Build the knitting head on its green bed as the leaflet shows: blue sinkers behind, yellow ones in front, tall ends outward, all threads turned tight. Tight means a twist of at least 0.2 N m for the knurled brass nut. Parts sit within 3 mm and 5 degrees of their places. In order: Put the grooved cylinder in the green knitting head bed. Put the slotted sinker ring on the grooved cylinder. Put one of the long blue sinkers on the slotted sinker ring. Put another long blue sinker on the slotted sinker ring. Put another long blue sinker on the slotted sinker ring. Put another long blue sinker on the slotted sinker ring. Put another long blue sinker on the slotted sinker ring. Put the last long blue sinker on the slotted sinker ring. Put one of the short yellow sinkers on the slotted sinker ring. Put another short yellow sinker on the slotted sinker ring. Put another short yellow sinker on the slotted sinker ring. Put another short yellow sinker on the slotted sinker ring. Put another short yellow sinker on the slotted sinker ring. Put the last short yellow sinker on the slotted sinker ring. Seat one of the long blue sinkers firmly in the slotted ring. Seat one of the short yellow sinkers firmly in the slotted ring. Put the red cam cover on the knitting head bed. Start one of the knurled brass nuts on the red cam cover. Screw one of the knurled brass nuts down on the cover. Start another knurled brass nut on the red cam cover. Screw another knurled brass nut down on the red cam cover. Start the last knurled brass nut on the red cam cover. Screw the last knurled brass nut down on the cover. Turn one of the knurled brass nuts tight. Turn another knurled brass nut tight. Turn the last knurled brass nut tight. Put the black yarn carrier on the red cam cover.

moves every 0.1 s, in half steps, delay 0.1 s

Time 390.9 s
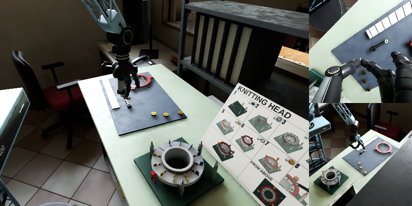C535 R469623446500600500527500596000t500489675i530595677m500508677r470595676e424464391

R571480377499526502500
R570480379500526500500
R568480378500526500500
R568480378498526499500
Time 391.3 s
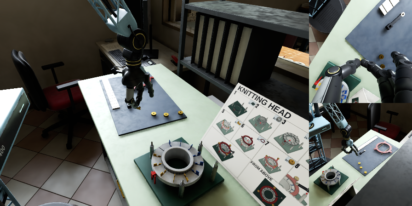C535 R483619421500600501544500590000t500489675i530595677m500508677r470595676e426460377

R569482376498526499500
R570480379500526500500
R568486378500526500500
R569500381498524499500
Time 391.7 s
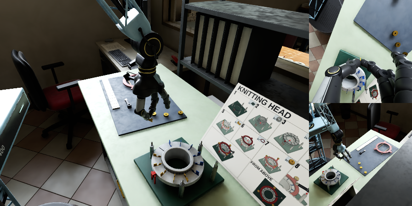C535 R497615396500600501560499580000t500489675i530595677m500508677r470595676e428458365

R555530402498520499500
R536564438498514499500
R516580470
R507568492
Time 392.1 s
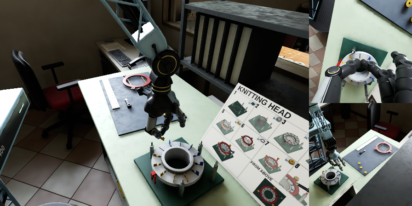C535 R507623378500600500570500572000t500489675i530595677m500508677r470595676e435462358

R500542500
R499518502500500500500
hold
hold
